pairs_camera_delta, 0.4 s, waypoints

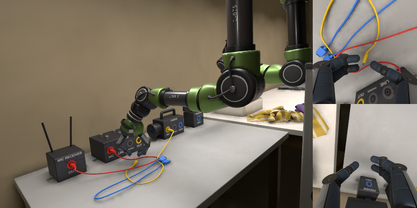R 409 -12 1210, 7 98 18, -46 19 -87, 27, tips 0 -23 146, 12 21 146, -12 21 146. L -85 202 844, 8 98 18, -100 7 3, 21, tips 0 20 130, 12 -19 131, -12 -19 131. Base. Camera 385, -7 -98 -18

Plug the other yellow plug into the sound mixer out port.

R: position x=+0 y=+0 z=+0 grip=+1 thumb thumb_x=+0 thumb_y=+0 thumb_z=+0 index index_x=+0 index_y=+0 index_z=+0 middle middle_x=+0 middle_y=+0 middle_z=+0 | L: position x=+2 y=+46 z=+10 rotation rx=+0.6 ry=+10.7 rz=+1.7 thumb thumb_x=+0 thumb_y=+1 thumb_z=+0 index index_x=+0 index_y=+0 index_z=+0 middle middle_x=+0 middle_y=-1 middle_z=+0 | base forward=+0 left=+0 turn_left=+0.0
